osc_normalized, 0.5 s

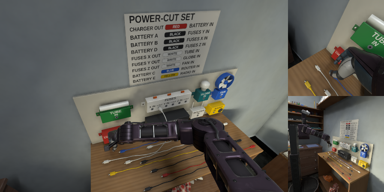R 500 90 948, -10 19 -98, 90 43 -1, 12, tips 13 22 104, 12 56 105, 6 36 62, -8 34 55, -18 33 50. Base. Head -8 38. Camera 137 -13 1518, 78 -11 -61, -14 -99 0

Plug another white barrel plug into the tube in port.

[0.030, 0.158, -0.534, 0.387, 0.111, -0.394, 0.70, 0.000, 0.000, 0.000, 0.000, 0.000, 0.000, 0.000, 0.000, 0.000, 0.000, 0.000, 0.000, 0.000, 0.000, 0.000, 0.000, 0.000, 0.000, 0.000, 0.000]
